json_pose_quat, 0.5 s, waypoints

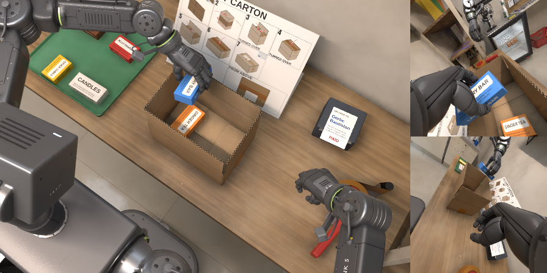R 415 -346 273, 0 0 -100, 42 91 0, 12, tips 13 27 104, 18 52 105, 3 52 105, -10 52 102, -23 54 92. L 490 31 269, -12 -17 -98, -15 98 -15, 45, tips 12 -11 104, 18 -68 105, 3 -68 105, -11 -68 102, -23 -68 92. Base. Camera 108 -283 1182, 30 21 -93, 58 -82 0
{"right": {"position": [0.415, -0.346, 0.273], "rotation": [0.001, -0.217, -0.976, -0.002], "gripper": 0.012, "thumb": [0.013, 0.027, 0.104], "index": [0.018, 0.052, 0.105], "middle": [0.003, 0.052, 0.105], "ring": [-0.010, 0.052, 0.102], "little": [-0.023, 0.054, 0.092]}, "left": {"position": [0.490, 0.031, 0.269], "rotation": [0.066, 0.070, -0.992, 0.081], "gripper": 0.045, "thumb": [0.012, -0.011, 0.104], "index": [0.018, -0.068, 0.105], "middle": [0.003, -0.068, 0.105], "ring": [-0.011, -0.068, 0.102], "little": [-0.023, -0.068, 0.092]}, "base": [0.000, 0.000, 0.000]}

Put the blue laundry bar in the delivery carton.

{"right": {"position": [0.414, -0.347, 0.273], "index": [0.018, 0.052, 0.106]}, "left": {"position": [0.476, -0.026, 0.187], "rotation": [0.003, -0.003, -0.996, -0.087], "gripper": 0.030, "thumb": [0.013, -0.029, 0.101], "index": [0.018, -0.058, 0.104], "middle": [0.003, -0.063, 0.104], "ring": [-0.010, -0.066, 0.101]}}
